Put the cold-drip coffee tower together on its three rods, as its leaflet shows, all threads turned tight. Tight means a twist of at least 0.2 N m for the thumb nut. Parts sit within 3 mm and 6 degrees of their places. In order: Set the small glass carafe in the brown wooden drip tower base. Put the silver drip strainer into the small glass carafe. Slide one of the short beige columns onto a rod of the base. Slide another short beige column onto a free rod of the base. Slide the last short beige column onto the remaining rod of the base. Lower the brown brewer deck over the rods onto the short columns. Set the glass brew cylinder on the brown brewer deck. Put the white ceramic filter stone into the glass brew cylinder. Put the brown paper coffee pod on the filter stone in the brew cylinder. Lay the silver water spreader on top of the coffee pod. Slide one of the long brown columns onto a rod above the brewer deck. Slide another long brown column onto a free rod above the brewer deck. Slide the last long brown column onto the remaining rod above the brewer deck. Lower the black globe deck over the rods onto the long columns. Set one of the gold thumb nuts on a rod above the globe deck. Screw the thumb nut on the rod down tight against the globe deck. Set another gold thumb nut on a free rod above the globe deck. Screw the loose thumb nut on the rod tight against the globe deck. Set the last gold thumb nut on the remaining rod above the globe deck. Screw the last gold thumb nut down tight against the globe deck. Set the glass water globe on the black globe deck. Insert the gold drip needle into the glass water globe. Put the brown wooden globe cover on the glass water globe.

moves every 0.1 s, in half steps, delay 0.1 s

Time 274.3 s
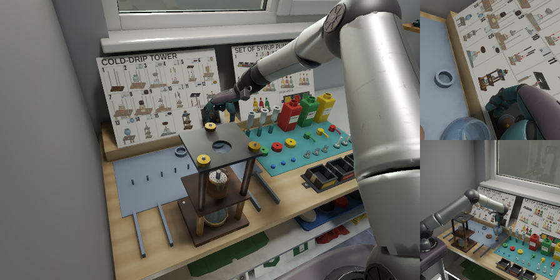C539 R519616418497600501406497535070t515504624i524589626m506590625r490540566l478539560e562517339

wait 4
R501496498
hold
hold
hold
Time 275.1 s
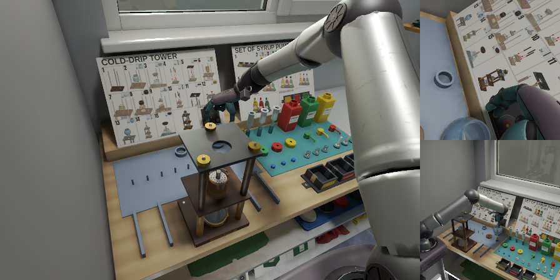C539 R519616418497600501406497535070t515504624i524589626m506590625r490540566l478539560e562516339

R501516498t500505500i500496500m500495500
R499530497
R499538497t500505500i500496500m500495500
R499532497t500505500i500496500m500495500
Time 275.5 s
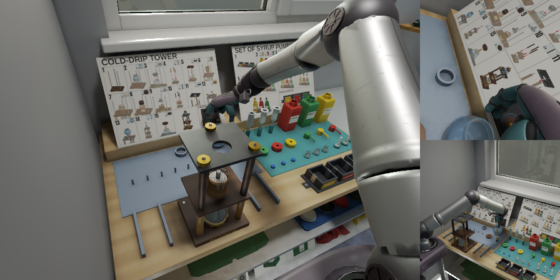C539 R519619418497600501406497535062t515508624i524586626m506585625r490540566l478539560e562518339

Rt500505500i500496500m500495500
R501508498t500504500i500496500m500495500
R501500498t500504500i500495500m500495500
Rt500504500i500495500m500495500
